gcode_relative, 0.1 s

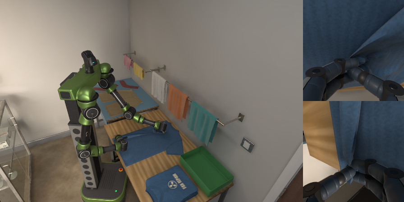R 159 71 31, -36 59 -73, 38 -62 -69, 0, tips 0 -6 142, 12 6 144, -12 5 144. L 635 231 40, 28 39 -88, -57 80 17, 0, tips 0 -1 140, 12 -1 143, -12 -2 143. Base. Camera 544 -1224 1349, -3 84 -54, 100 5 3

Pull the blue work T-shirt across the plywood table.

T1 G91 G1 X0.9 Y-0.5 Z-2.5 A0.5 B0.0 C-0.1 S0.0
T2 G91 G1 X0.0 Y-1.2 Z-3.8 A-0.1 B0.0 C0.2 S0.0
